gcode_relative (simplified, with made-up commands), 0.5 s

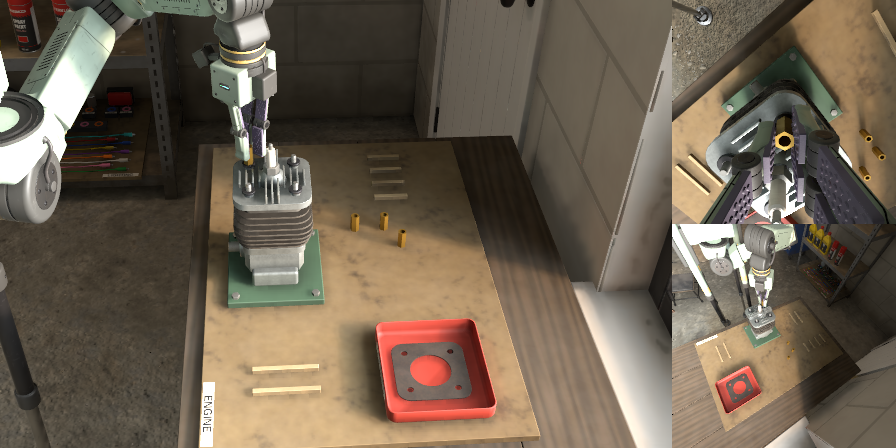R 557 72 235, 0 -1 -100, 62 78 -1, 11. Base. Camera 593 -1036 1005, 7 76 -64, 100 -7 2

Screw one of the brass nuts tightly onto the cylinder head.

G91 G1 X-0.1 Y-0.7 Z0.4 A-0.4 B0.2 C39.4 S26.3
